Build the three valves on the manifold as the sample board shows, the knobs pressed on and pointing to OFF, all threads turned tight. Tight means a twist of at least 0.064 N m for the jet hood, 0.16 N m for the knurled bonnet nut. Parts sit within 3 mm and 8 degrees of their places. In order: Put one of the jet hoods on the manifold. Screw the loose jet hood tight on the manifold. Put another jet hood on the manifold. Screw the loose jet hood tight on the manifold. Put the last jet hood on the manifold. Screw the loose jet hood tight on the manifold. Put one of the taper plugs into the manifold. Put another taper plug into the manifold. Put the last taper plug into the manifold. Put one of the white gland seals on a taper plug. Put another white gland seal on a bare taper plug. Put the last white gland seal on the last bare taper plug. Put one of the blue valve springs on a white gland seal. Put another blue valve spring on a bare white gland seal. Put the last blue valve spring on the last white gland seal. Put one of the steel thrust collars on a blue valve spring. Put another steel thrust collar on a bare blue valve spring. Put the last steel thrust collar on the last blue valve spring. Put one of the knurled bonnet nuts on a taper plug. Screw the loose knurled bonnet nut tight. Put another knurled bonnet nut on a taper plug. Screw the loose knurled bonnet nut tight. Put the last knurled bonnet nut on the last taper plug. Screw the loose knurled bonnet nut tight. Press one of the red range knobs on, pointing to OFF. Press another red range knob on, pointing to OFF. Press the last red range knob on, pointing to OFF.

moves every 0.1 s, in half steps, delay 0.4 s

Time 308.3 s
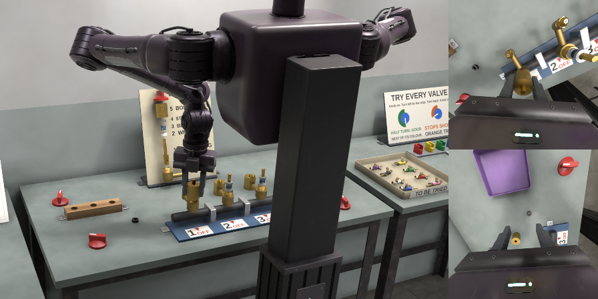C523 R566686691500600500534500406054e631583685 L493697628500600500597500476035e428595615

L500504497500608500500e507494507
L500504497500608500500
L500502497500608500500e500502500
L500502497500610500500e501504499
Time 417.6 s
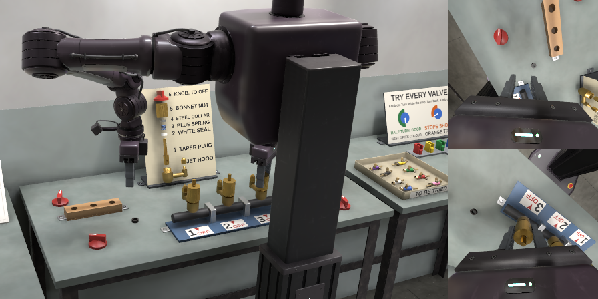C523 R543698652500600500450500414035e599605694 L451686618500600500493500600032e415585562

hold
hold
hold
hold
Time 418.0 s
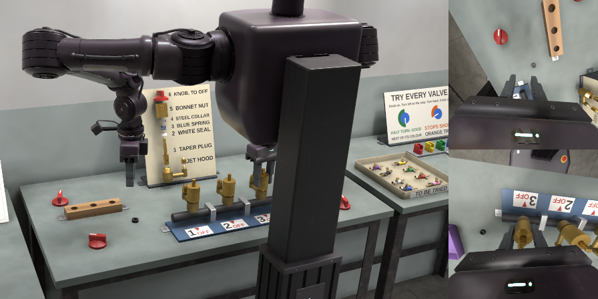C523 R543698652500600500421500439036e600608693 L451686618500600500493500600032e415585562

hold
R501500499500454500500e493490504
R501500499500408500500
R501500499500392500500e490482507
R501500499500392500500
R503498500500392500500e487478507
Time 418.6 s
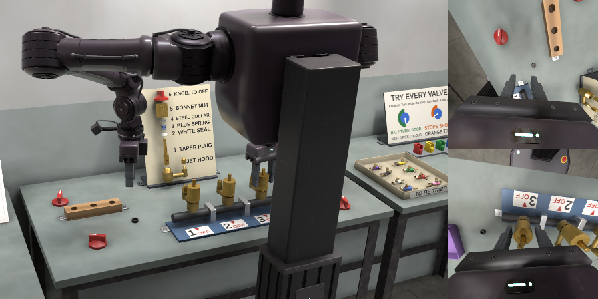C523 R543698652500600500424500435048e599607693 L451686618500600500493500600032e415585562

R503498497500392500500
R503500497501392501500
R501500499500392500500e486478505
R503500500500392500500
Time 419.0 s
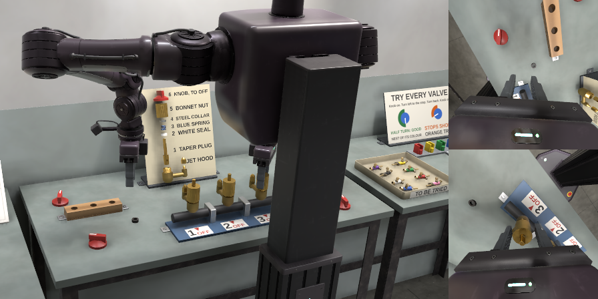C523 R543698652500600500485500401048e598604694 L451686618500600500493500600032e415585562

R503498500500392500500
R504498499500390500500e484476504
R501500499500390500500
R501500499500392500500
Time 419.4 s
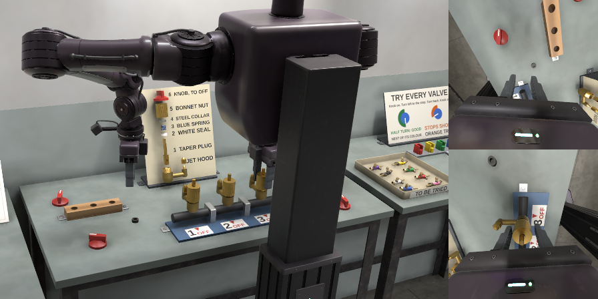C523 R542698652500600500570500428048e594599695 L451686618500600500493500600032e415585562

R503498500501392501500e482472501
R501498499500392500500
R501500499500392500500
R503500500500392500500
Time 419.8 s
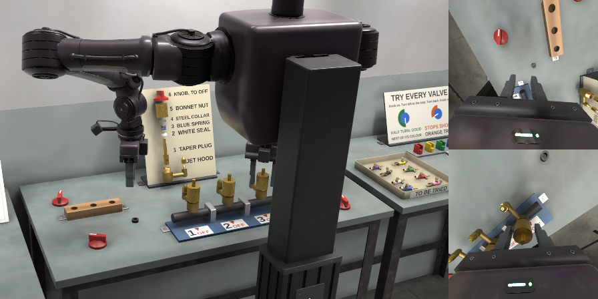C523 R543698652500600500600500493048e591595696 L451686618500600500493500600032e415585562

R503500500500392500500e492488500
R503500500500392500500e496492501
R503500497500392500500e504504502
R503498497500390500500e507506502
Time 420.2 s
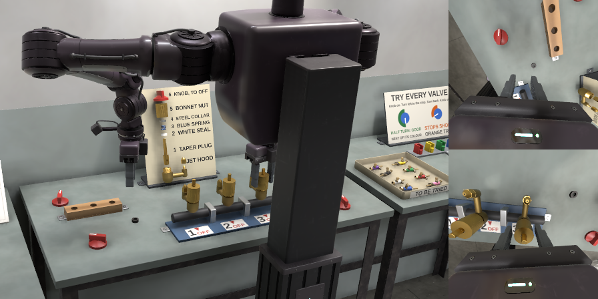C523 R543698652500600500566500575048e586589697 L451686618500600500493500600032e415585562

R501500499500392500500
R503500500500392500500e501500499
R501498499500392500500
R501500499500392500500e504504502
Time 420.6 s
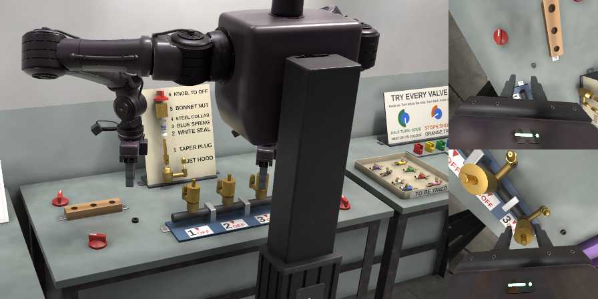C523 R543698652500600500500500600048e586588697 L451686618500600500493500600032e415585562

R501500499500390500500
R504500499500390500500
R503498500500400500500
R503498500500438500500
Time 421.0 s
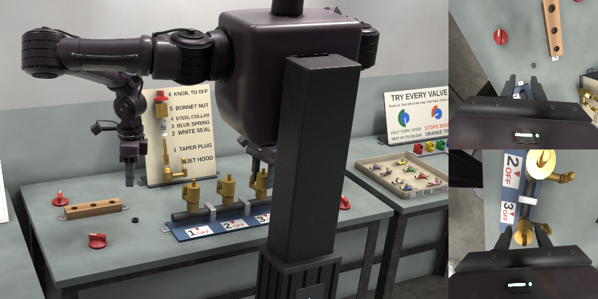C523 R543698652500600500426500568048e585588697 L451686618500600500493500600032e415585562

R501500499500478500500
hold
R504500499500500500482
R503498500
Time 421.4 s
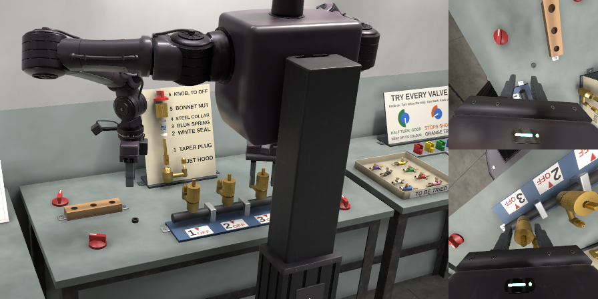C523 R543699652500600500400500494048e583585696 L451686618500600500493500600032e415585562

hold
hold
hold
hold
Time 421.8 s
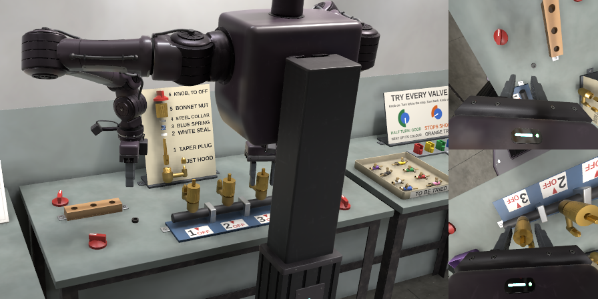C523 R543699652500600500401500483048e583585696 L451686618500600500493500600032e415585562

R501500499500508500500
R501500499500546500494
R501500499500588500500
R501500499500606500500
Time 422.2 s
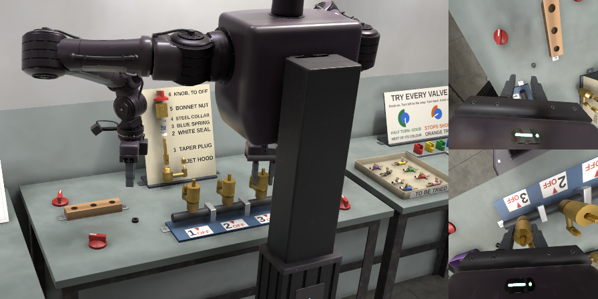C523 R543698652500600500401500484035e583585696 L451686618500600500493500600032e415585562

R503500497501608501500
R504500499501608501500
R504500499499608501500
R503500497500608503500
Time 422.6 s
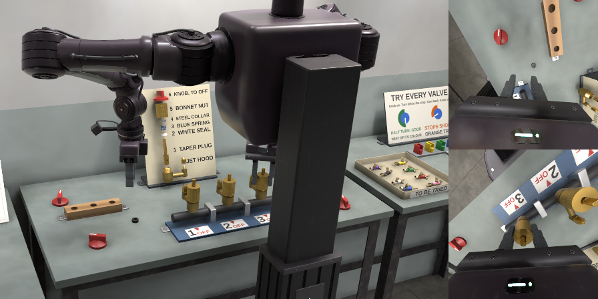C523 R543698652500600500402500518035e585587697 L451686618500600500493500600032e415585562

R503500497501608501500e516520499
R503498497501610501500
R504498496501608501500
R504498496501608501500
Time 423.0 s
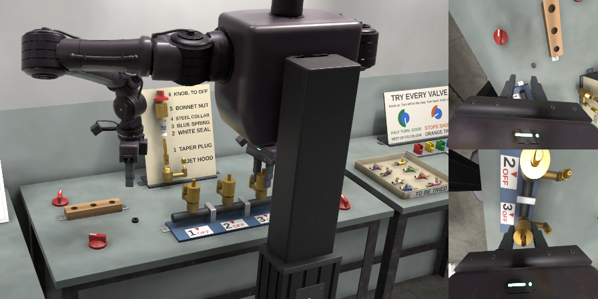C523 R542699652500600500446500584035e590593696 L451686618500600500493500600032e415585562

R504498496501608501500e513518496
R504498496501610501500
R504498496500608500500
R503498494500608500500
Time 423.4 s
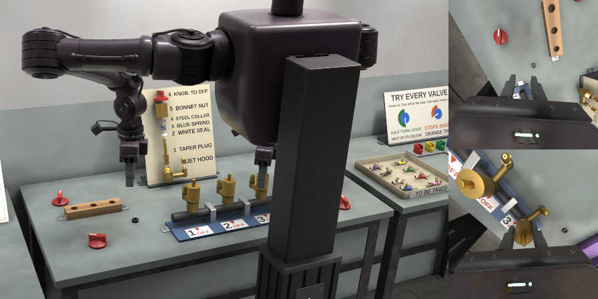C523 R542699652500600500535500594035e595600695 L451686618500600500493500600032e415585562

R503498494500608500500e507514496
R503498494500608500500e501500501
R503498494500608500500e497494503
R503498494499610501500
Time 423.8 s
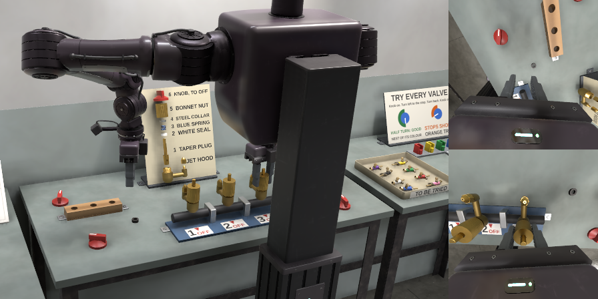C523 R542699652500600500589500547035e597603694 L451686618500600500493500600032e415585562

R502498496499608501500e501500499
R500498494500608500500e493494504
R500498494501608501500
R500498494500608503500e500498500
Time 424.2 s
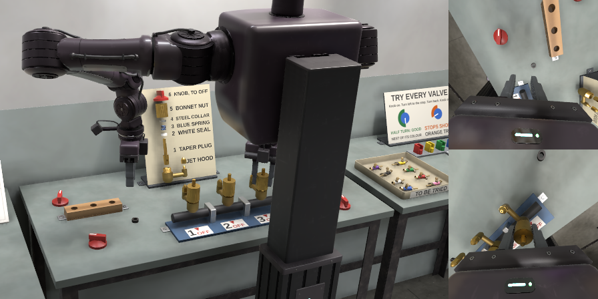C523 R543699652500600500594500466035e598604694 L451686618500600500493500600032e415585562

R502498496500610503500e499490501
R503498497501610501500
R502498496501610501500
R502498496501612501500e509518495
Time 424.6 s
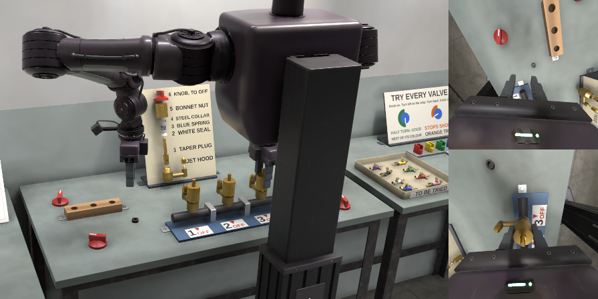C523 R543699652500600500539500408035e598605694 L451686618500600500493500600032e415585562

R502498496501604501500
R500498497501566501500
R500498500500526500504
R500498500
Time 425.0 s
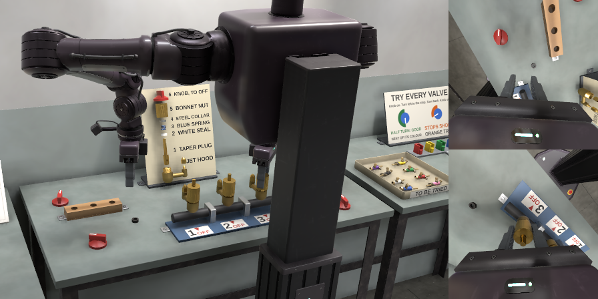C523 R543699652500600500451500413035e599607693 L451686618500600500493500600032e415585562

hold
hold
hold
hold
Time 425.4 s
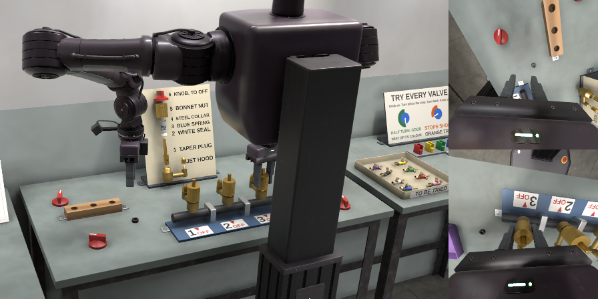C523 R543699652500600500422500438036e600608693 L451686618500600500493500600032e415585562

R500498500501502501512
hold
hold
hold
R504488499e494484505
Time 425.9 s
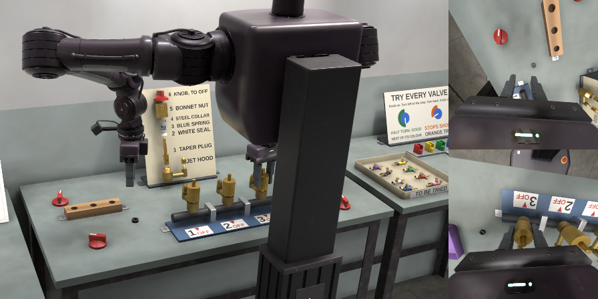C523 R543699652500600500421500438043e600608692 L451686618500600500493500600032e415585562

R504466499500498500500e486462511
R505442506e492434518
R514424520e505402517
R531432542500498500494e544402506
R552462567
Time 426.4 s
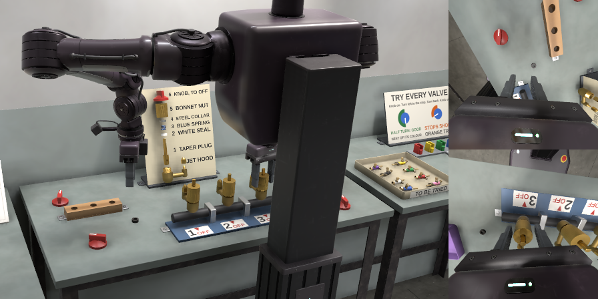C523 R543698652500600500421500439048e600607693 L451686618500600500493500600032e415585562

R573492574
R586512568
R593526552500498500500
R598536534
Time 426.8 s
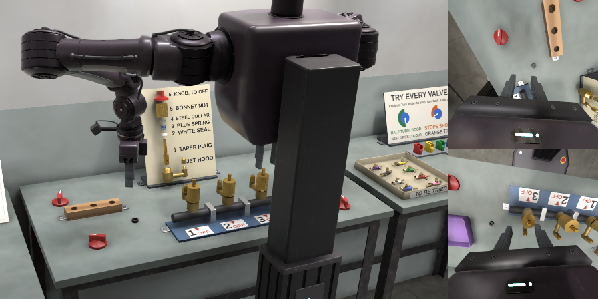C523 R547682659499600501422500437048e609587694 L451686618500600500493500600032e415585562

R600540516501498499500
R600544502
R598546490
R600546483500498500500
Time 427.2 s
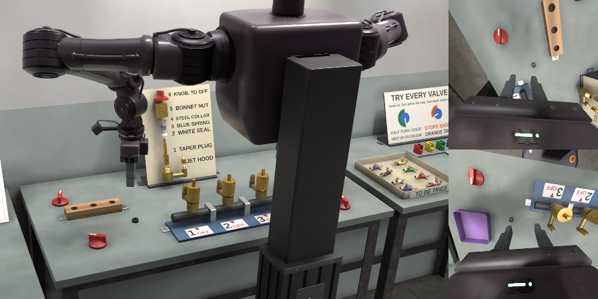C523 R563685672499600500422499437048e630587686 L451686618500600500493500600032e415585562

R597546480
R588544480
R573536481501498499500
R553526486501496499500
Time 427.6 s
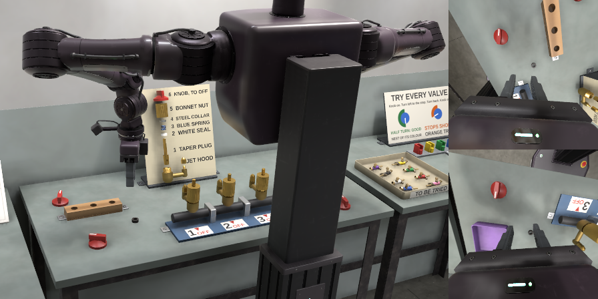C523 R585695673500600500423500436042e650589668 L451686618500600500493500600032e415585562

R531516490
R513506496
hold
hold
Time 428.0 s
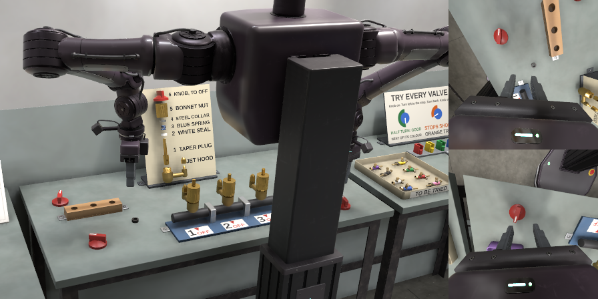C523 R606705669500600500424500435042e661587649 L451686618500600500493500600032e415585562

hold
hold
hold
R497500497
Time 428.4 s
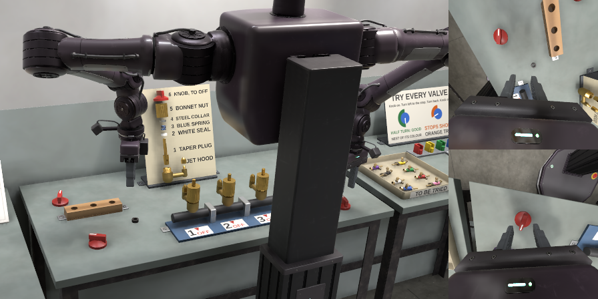C523 R608707668500600500424500434042e661587648 L451686618500600500493500600032e415585562

hold
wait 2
R501516501500516500490
R503534503500532500500
R503540503500538500500
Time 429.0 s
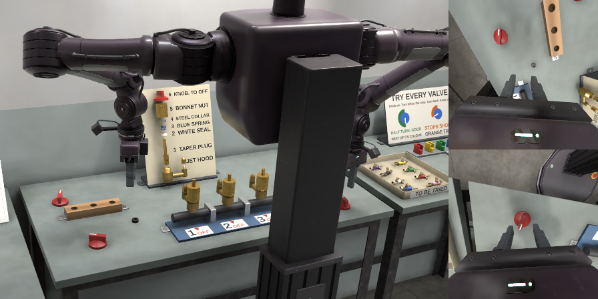C523 R608707668500600500424500435042e661587648 L451686618500600500493500600032e415585562

R500538500501538501500
R500530497501536501500
R500518497500534500500
R500508497500522500500
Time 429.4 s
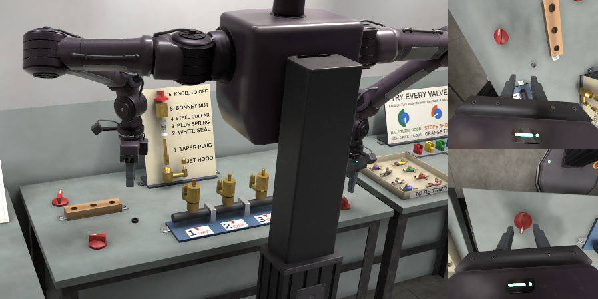C523 R608712669500600500415500447042e659588652 L451686618500600500493500600032e415585562

hold
hold
R501498499500498500468
hold
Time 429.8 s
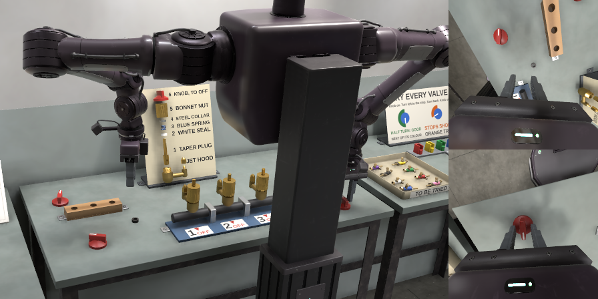C523 R608718669500600500404500472032e656590658 L451686618500600500493500600032e415585562

hold
hold
hold
hold
hold
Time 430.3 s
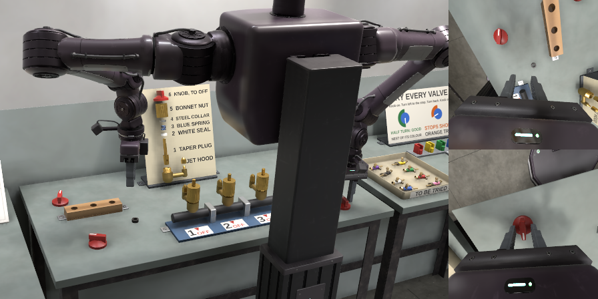C523 R608718669500600500404500472026e656590658 L451686618500600500493500600032e415585562

hold
R496486498500486500500
R490472495500470500500
R480462494500464500500
R469456493500464500500
R455454496500466500500
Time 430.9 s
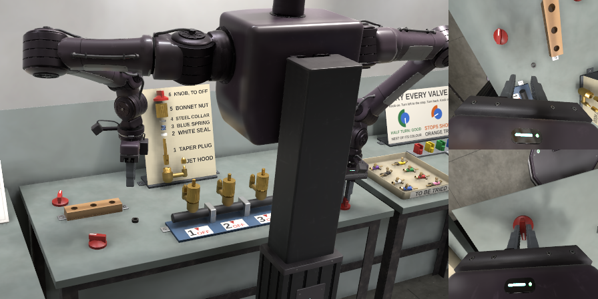C523 R608718669500600500404500471012e656590658 L451686618500600500493500600032e415585562

R445454497500466500500
R438454501500464500500
R438456504500464500500
R436458505500464500500e465514550
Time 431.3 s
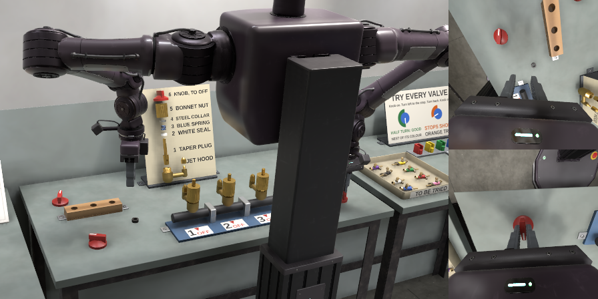C523 R604710668500600500414500449012e658588655 L451686618500600500493500600032e415585562

R433462505500466500500
R432464504500466500500
R431464505500464500500
R431466502500464500500
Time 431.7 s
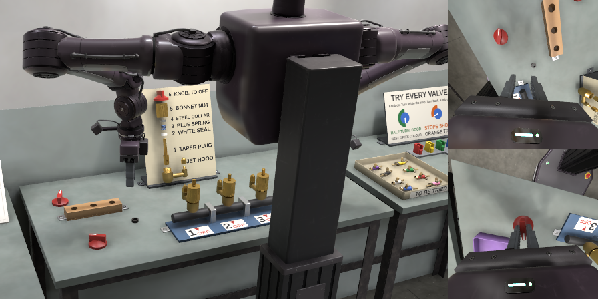C523 R591700669500600500431500428012e654590662 L451686618500600500493500600032e415585562

R432466498500466500500e427496560
R432466492500466500500
R434468485500464500500
R434470474500464500500e412484550
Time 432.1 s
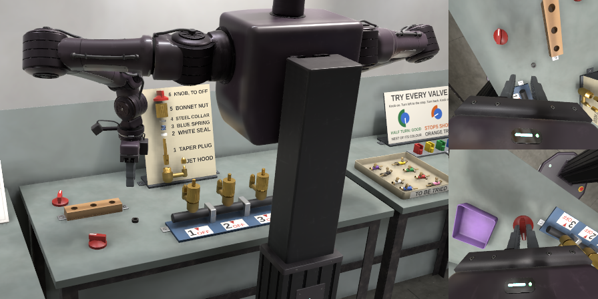C523 R574691670500600500456500410012e640593678 L451686618500600500493500600032e415585562

R437472466501466501500e402462545
R443476457501464501500e400454537
R451480450500464500500e403468528
R462486451500464500500e420488517
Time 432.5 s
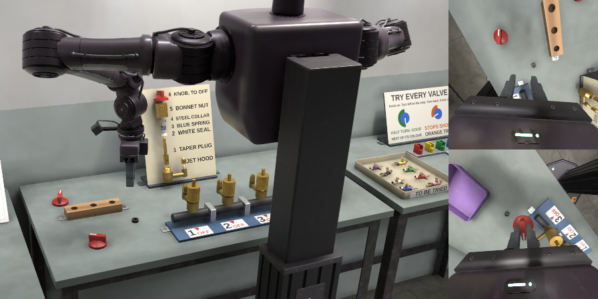C523 R561685669500600500479500402012e628592687 L451686618500600500493500600032e415585562

R473492457500466500500e437496509
R483500467500466500500
R489504477499462501500
R496504487499442501500
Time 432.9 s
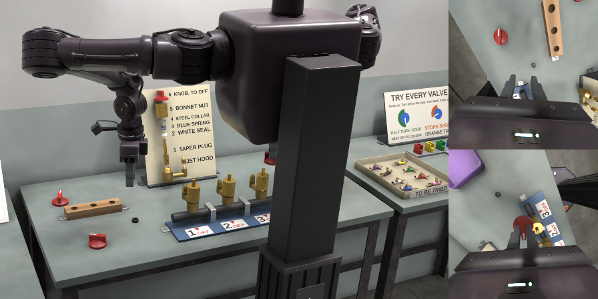C523 R548680660500600500506500400012e606584695 L451686618500600500493500600032e415585562

R502500496500422500500
R503498500500414500500e492488500
R503500500500412500500
R501500499501410501500
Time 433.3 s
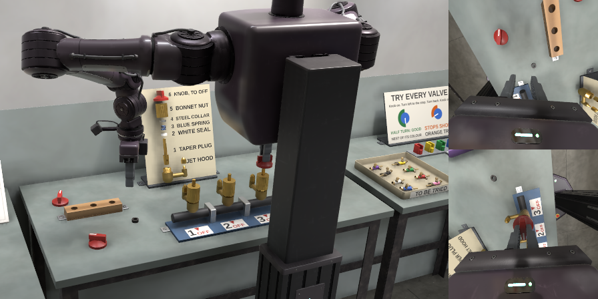C523 R542679653500600500533500406012e595584697 L451686618500600500493500600032e415585562

R501500499501410501500e490484498
R503498500500410500500
R504498499500410500500
R503498497500412500500
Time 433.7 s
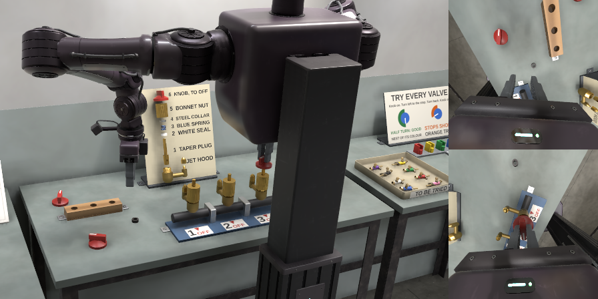C523 R542679652500600500582500443012e593582697 L451686618500600500493500600032e415585562

R501500499500418500500
R503500500500448500500e503500500
R503498500500482500500
hold
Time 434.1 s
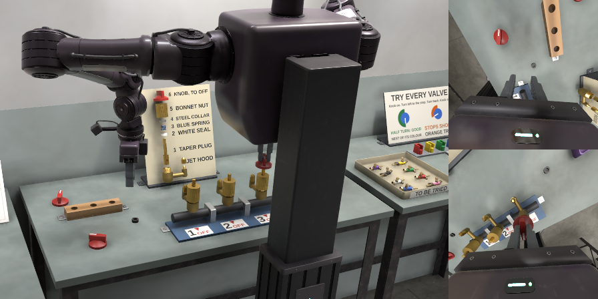C523 R542679652500600500600500509012e592579697 L451686618500600500493500600032e415585562

hold
R503500497
hold
R503502497
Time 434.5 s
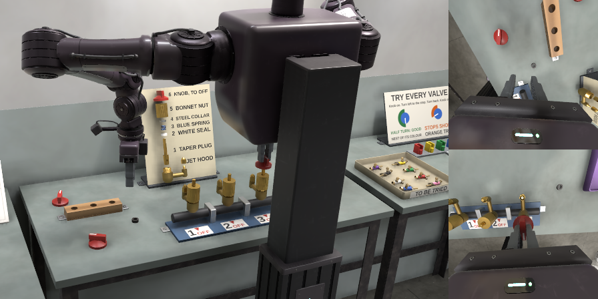C523 R542679652500600500588500547012e592578696 L451686618500600500493500600032e415585562

R503504497
R504508499
R504514499501502501500
R503514500
R501512499
R501508499
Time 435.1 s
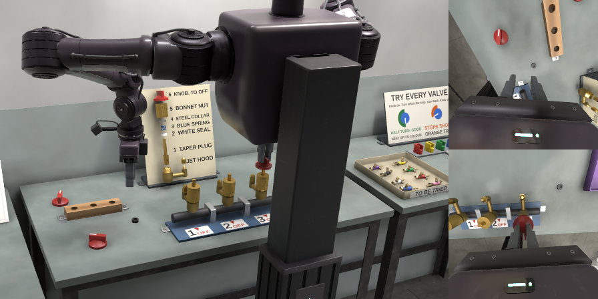C523 R542680652500600500589500546012e591579697 L451686618500600500493500600032e415585562

hold
hold
hold
hold
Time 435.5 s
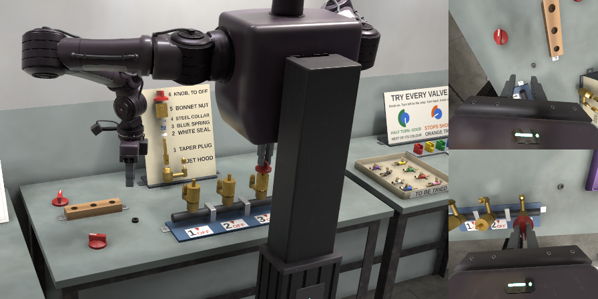C523 R543683652500600500589500546012e591581697 L451686618500600500493500600032e415585562

hold
R504500499
hold
R504498499
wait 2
